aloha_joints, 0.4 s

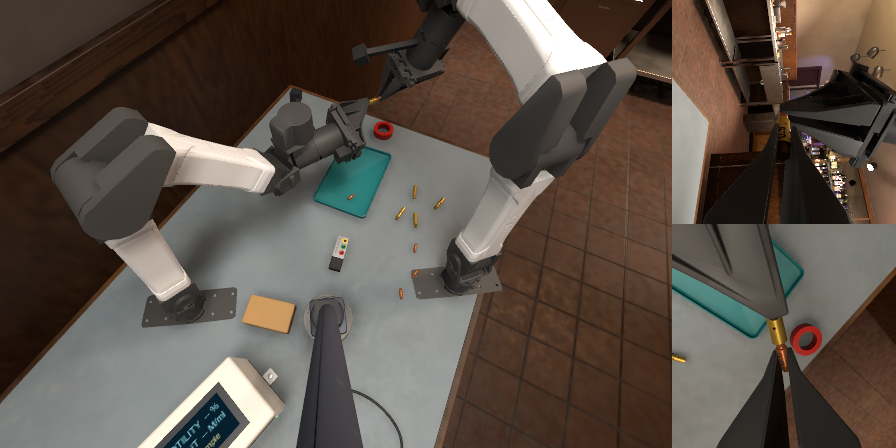R joints 13 11 70 81 83 81, 406 -155 236, 28 19 -94, 87 36 33, 6. L joints 51 12 127 -50 76 -106, 393 -113 230, 42 -91 1, -25 -11 96, 9. Camera -96 -6 626, 47 -5 -88, -10 -99 0
[0.891, 0.214, 2.218, -0.867, 1.325, -1.847, 0.11, 0.225, 0.187, 1.219, 1.414, 1.447, 1.407, 0.08]

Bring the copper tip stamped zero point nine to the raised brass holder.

[0.886, 0.227, 2.226, -0.890, 1.315, -1.985, 0.00, 0.224, 0.180, 1.225, 1.412, 1.447, 1.407, 0.59]
